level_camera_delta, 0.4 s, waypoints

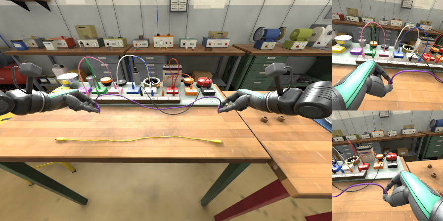R 215 266 337, -63 75 21, 31 -2 95, 0, tips 14 36 125, 16 59 125, 7 44 68, -10 42 60, -21 41 54. L -275 268 340, 63 74 21, 30 1 -95, 1, tips 13 -34 125, 16 -57 126, 6 -44 68, -10 -42 60, -21 -40 55. Base. Head 0 27. Camera 1223, 0 64 77, 100 0 0

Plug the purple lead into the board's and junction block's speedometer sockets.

R499498499500501507499t501504499i500496499m500500500r500500500l501500500 L502498499501500494499t501493498i501506498m500500500r500500500l501501500 B500500500
